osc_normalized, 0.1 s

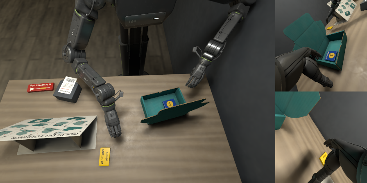R 514 -239 112, 13 -10 -99, 98 16 11, 81, tips 13 -24 95, 17 102 96, 3 104 96, -11 105 93, -25 101 75. L 363 231 160, 1 -12 -99, -77 63 -8, 77, tips 12 6 104, 17 -84 105, 3 -84 105, -11 -85 102, -23 -81 89. Base. Camera 675 -186 829, -41 13 -90, 23 97 4

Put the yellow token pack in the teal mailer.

[0.123, -0.075, -0.024, -0.010, 0.027, -0.090, -0.99, 0.000, 0.000, 0.000, 0.000, 0.000, 0.000, 0.000, 0.000, 0.000, 0.000, 0.000, 0.000, 0.000, 0.000, 0.000, 0.000, 0.000, 0.000, 0.000, 0.000, 0.000, -0.91, 0.000, 0.000, 0.000, 0.000, 0.000, 0.000, 0.000, 0.000, 0.000, 0.000, 0.000, 0.000, 0.000, 0.000, 0.000, 0.000, 0.000, 0.000]
